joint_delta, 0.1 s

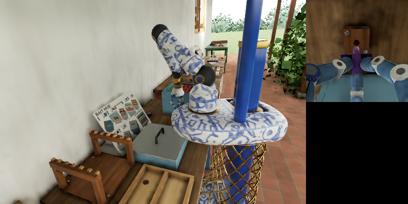R joints 39 47 -44 128 68 33 -81, 141 -340 119, 0 0 -100, 58 -82 0, 13, tips 0 -15 146, 12 7 147, -12 7 146. Torso joints 595. Base. Camera 310 818 649, 1 -92 -38, -100 2 -8

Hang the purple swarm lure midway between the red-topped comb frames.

R433447399494387568589487t500502499i498499498m502499499 B500500500
